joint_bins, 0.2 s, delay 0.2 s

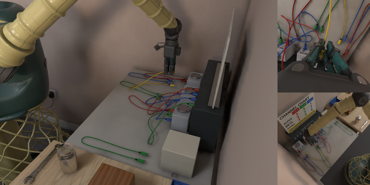R joints 134 11 21 89 -29 -51 64, 829 -143 163, 1 0 -100, 60 80 1, 13. Torso joints 636. Base. Camera 401 -1113 709, 21 81 -55, 97 -26 0

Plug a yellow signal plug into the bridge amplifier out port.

136 140 120 139 122 131 122 0 129 128 128 128
